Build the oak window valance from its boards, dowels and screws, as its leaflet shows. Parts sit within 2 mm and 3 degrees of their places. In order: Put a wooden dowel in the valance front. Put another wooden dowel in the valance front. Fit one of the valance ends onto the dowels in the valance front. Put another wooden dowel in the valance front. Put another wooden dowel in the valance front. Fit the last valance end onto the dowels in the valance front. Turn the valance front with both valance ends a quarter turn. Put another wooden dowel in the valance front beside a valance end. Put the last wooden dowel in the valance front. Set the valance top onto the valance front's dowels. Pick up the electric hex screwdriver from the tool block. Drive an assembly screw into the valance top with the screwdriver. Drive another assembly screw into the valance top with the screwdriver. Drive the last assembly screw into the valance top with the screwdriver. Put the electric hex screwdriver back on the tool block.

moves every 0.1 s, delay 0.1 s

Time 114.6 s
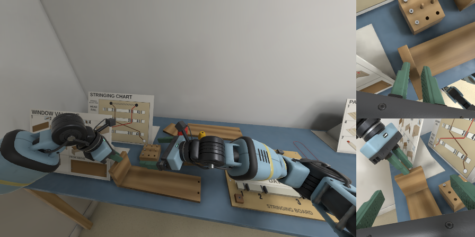C535 R477585324413536533538508592110e599583294 L439604329524593527571502429020e373576263

R539465497495506495500 L518490521498496501500
R540466497495506495500 L526504530497495501500
R540467497495507496500 L529516533497495501500
R539465497496507496500 L529520533499494501500
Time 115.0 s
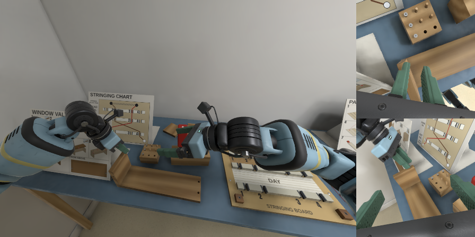C535 R497568322420545539549512586110e614567290 L447601339521595524574500433020e386575277

R539465496496507495500 L528523532500494501500
R540466496495507495500 L526525530500495501500
R540466497495506495500e522470482 L522527525499496501500
R540467497495507495500 L517525519500497501500
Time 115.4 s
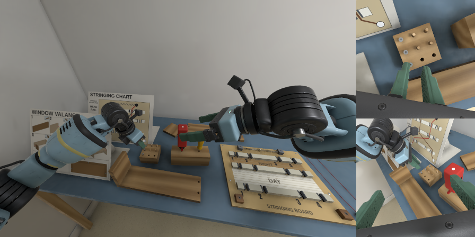C535 R512554320427552544558513581110e622558285 L458610351518595524579500439020e397577284

R542470498495508495500 L509521511501498501500
R540481499494510494500 L503515505501499500500
R534502503492512492500
R527522508491513491500
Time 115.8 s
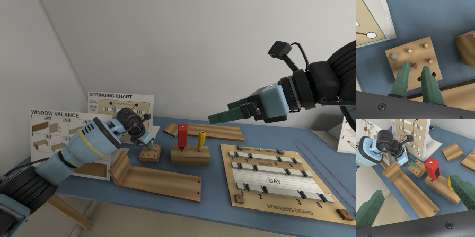C535 R530542319437561548568515572110e630548276 L463619357516596524581501441020e404580286

R520539511491513491500
R515548512492514491500 L500501500
R513551512492514491500
R512552511492514491500e495509506
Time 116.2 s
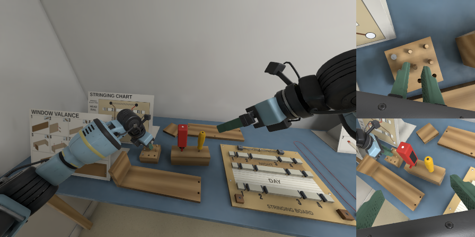C535 R540556323456575550583513554110e631549275 L463619356517596524581501441020e404580286

R512552511492513490500e494510508
R512549510492513491500e492512509
R512546509492512492500e491513509
R510539508493510493500e492511508
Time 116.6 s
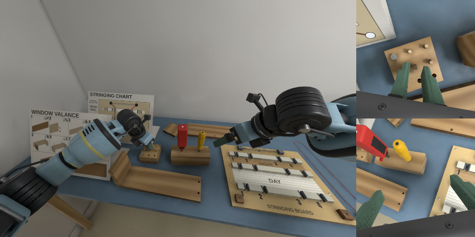C535 R545579328477585546594507535110e628554278 L463619357517596524581501441020e404580286

R507530506495508495500
R504518503498505496500
R502508501499502498500
hold
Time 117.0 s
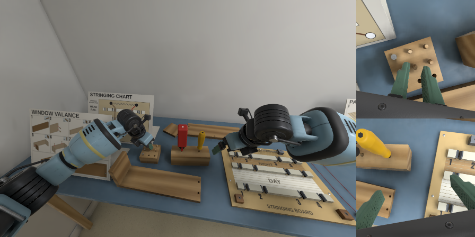C535 R549593330489590542597501523110e626559281 L463619357517596524581501441020e404580286

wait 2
R500500500
L500499500
L500498500
hold
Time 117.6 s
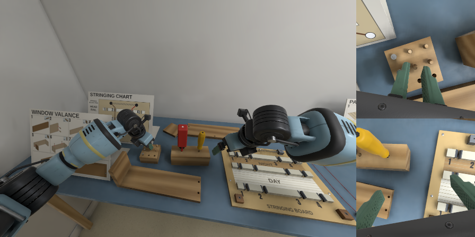C535 R549593331490590541597501522110e625559281 L463619357517596524581501441020e404580286

hold
hold
L500507500
L500513500499499500500
L500515500
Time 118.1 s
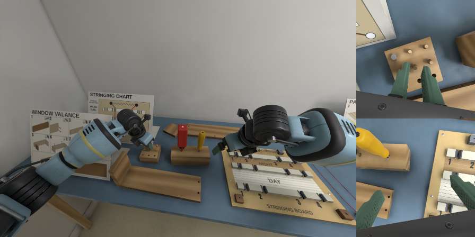C535 R549593331490590541597501522110e625559281 L463620357517596524581501441020e404581286

R500500501 L500511500
L500506500
L500502500
hold
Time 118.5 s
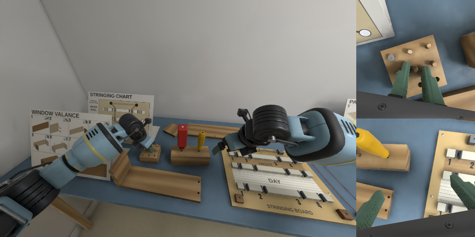C535 R549593331490591541597501522110e625559281 L463625357517596523581500442020e404582285

hold
L500500500500500500480
hold
hold
hold
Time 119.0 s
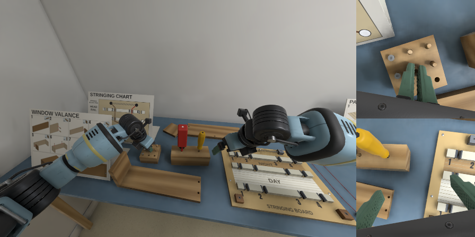C535 R549593331490590541597501522110e625559281 L463625357517596523581500442006e404582285

R504500500 L500493500
R513500501 L500481500
R521500501 L508474493500501500500
R525500502 L522476482500503500500
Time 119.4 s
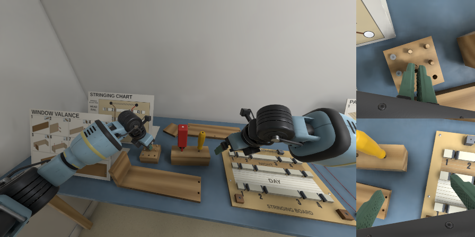C535 R553593331490591541597501522110e627559279 L463619356517596524581500442006e404581286

R523500502500501499500 L533482473500504500500
R518500502 L537488469500505500500
R511500501 L539492468499505500500
R505500500 L539494467499505500500
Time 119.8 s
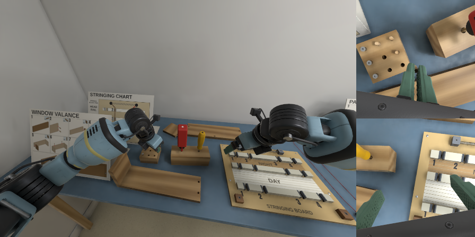C535 R562593332491591541598500522110e633557271 L480612343518596523577500436006e408580288

L539497467500505500500
L539501467500505500500
L539506467499505500500
L539510468499505500500
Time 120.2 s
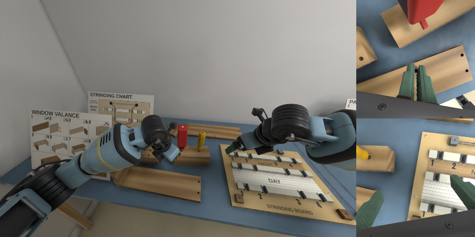C535 R562593332491591541598500522110e633557271 L497612328520596521572500430006e417582290

L538513468500506500500
L538514469500506500500
L535515470500505499500
L531517473500504499500
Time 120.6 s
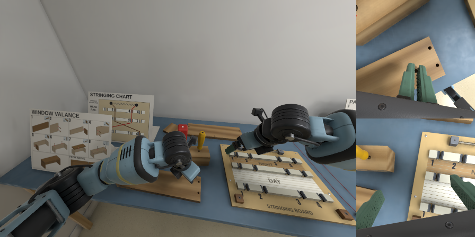C535 R562593332491591541598500522110e633557271 L512617315521596519566500425006e426586290

L524518480500503500500
L514518489
L506513495
hold
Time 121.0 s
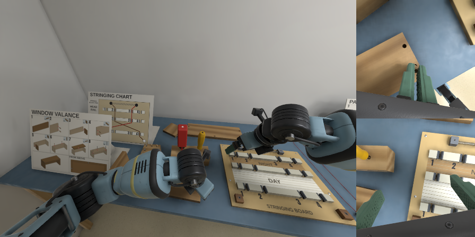C535 R562593332491591541598500522110e633557271 L520625308522596519564500423006e433590289

L500501500
hold
hold
L499503500
L499505500
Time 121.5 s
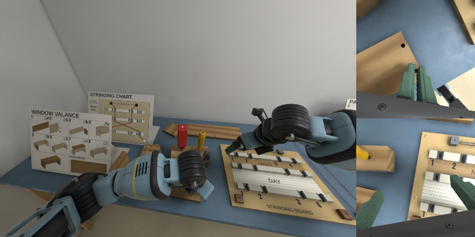C535 R562593332491591541598500522110e633557271 L520626308522596519564500423006e433591288

L499506500
L500506500
L500505500
L500504500
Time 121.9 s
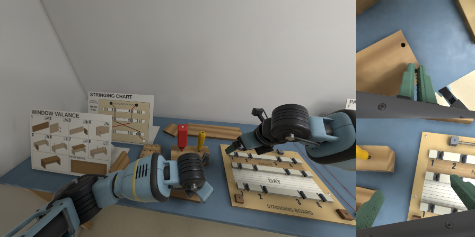C535 R562593332491591541598500522110e633557271 L520628308522596519564500423006e433592288

hold
hold
hold
L500506500
L500510500
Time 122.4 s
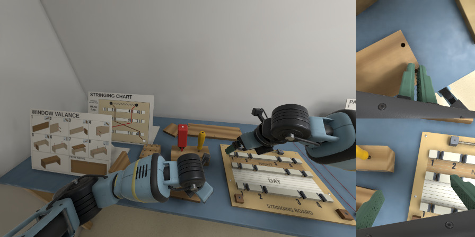C535 R562593332491591541598500522110e633557271 L520629308522596519564500423006e433592287

L500512500
L500514500
L500514500
L500514500
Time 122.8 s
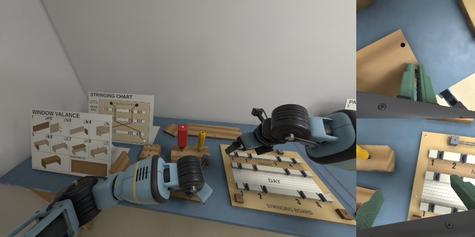C535 R562593332491591541598500522110e633557271 L520631308523595519564500423006e433593287

hold
L500512500
L500508500
L500504500
L500503500
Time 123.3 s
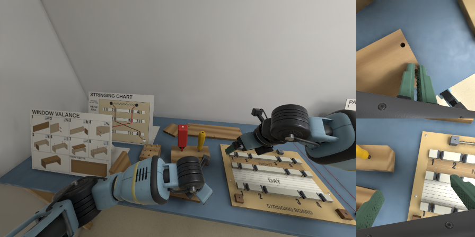C535 R562594332491591541598500522110e633557271 L520631308523595520564500423006e433593287

L500502500
hold
hold
L500500500500500500500
hold
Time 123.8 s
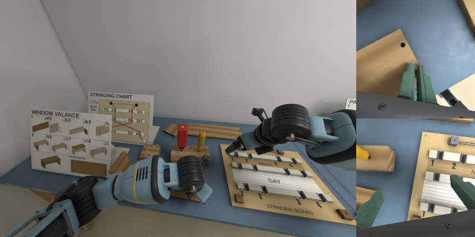C535 R562593332491591541598500522110e633557271 L520631308523596519564500423006e433593287

hold
hold
L500500500500500500514
hold
hold
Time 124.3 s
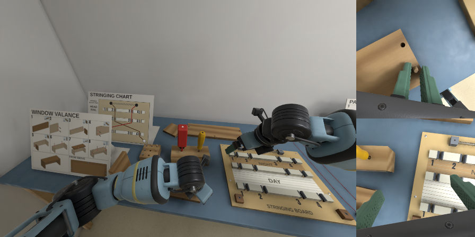C535 R562593332491591541598500522110e633557271 L520631308523596519564500423020e433593287

hold
L500500500
L499491500
L496479502
L482477509500496500500
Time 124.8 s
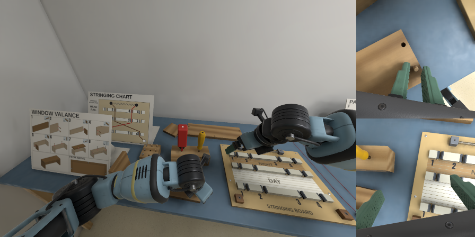C535 R562593332491591541598500522110e633557271 L520626308523595519564500423020e432591288

L464484518500492500500
L454489523500491500500
L452492524499491500500
L453494526499490500500
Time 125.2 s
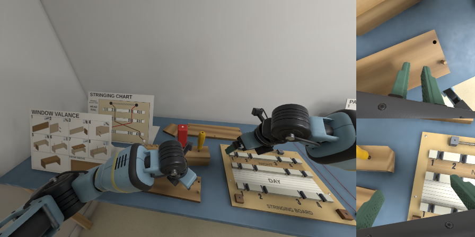C535 R562593332491591541598500522110e633557271 L504621316521595522572500431020e422589288

L455495528500489501500
L458494532500489501500
L462494537500489500500
L468494542500488500500
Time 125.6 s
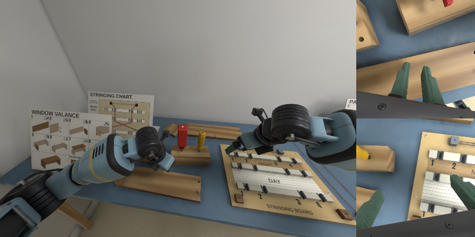C535 R562593332491591541598500522110e633557271 L485618329517596524582500443020e409586286

L473493546500488500500
L477495545500489500500
L480499541501489500500
L486506530501492501500
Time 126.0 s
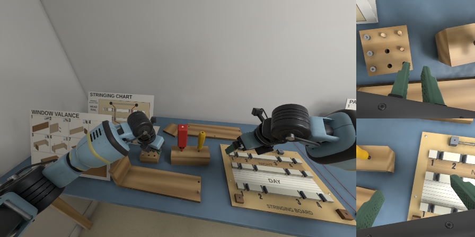C535 R562593332491591541598500522110e633557271 L472616351512596527592500461020e408580288

L493511517500496501500
L497509508500498500500
L499504503
L500501500501500500500
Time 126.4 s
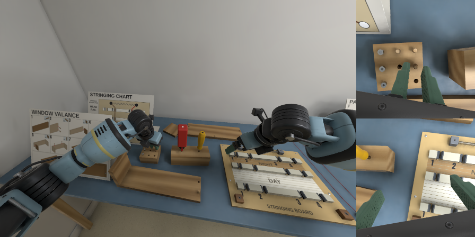C535 R562593332491591541598500522110e633557271 L470619356510596527593500464020e409580289

hold
hold
L501506500
L501512500
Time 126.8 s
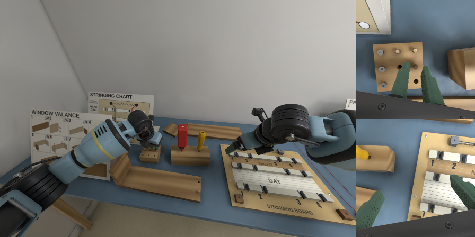C535 R562593332491591541598500522110e633557271 L470619356510596528593500464020e409580288

L501513500
L500511500
L500507500
hold
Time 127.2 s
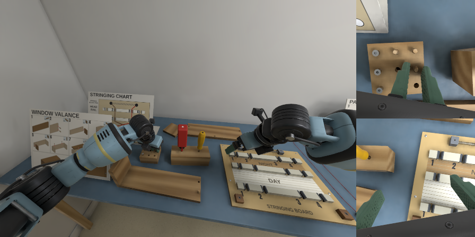C535 R562593332491591541598500522110e633557271 L470625356510596527593500464020e410582288

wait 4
L501500500
hold
hold
L500500500500500500480
hold
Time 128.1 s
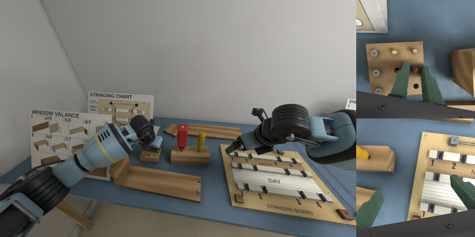C535 R562593332491591541598500522110e633557271 L470625356510596527593500464020e410583288

hold
hold
L500499500
L500489500
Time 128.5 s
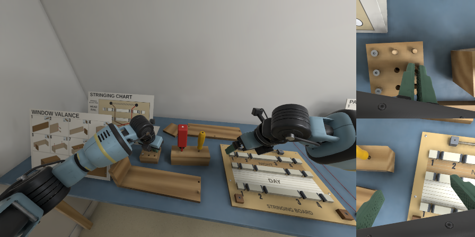C535 R562593332491591541598500522110e633557271 L471625356510596527593500464006e410583288

L501477498
L509473486500504500500
L519477470500509500500
L526483461500512501500
